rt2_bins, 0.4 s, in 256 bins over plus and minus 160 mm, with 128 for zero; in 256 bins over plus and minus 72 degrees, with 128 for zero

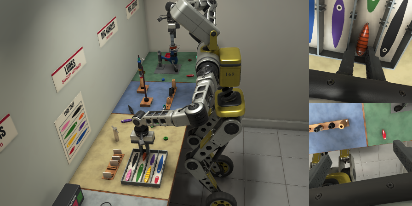R 272 -298 328, 0 0 -100, 0 -100 0, 110. L 360 445 24, 0 0 -100, 100 -4 0, 19. Base. Camera 41 1533 1033, 18 -82 -54, -98 -15 -10

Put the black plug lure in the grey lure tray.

0 128 128 128 128 128 128 0 131 123 151 128 128 121 210 128 128 128
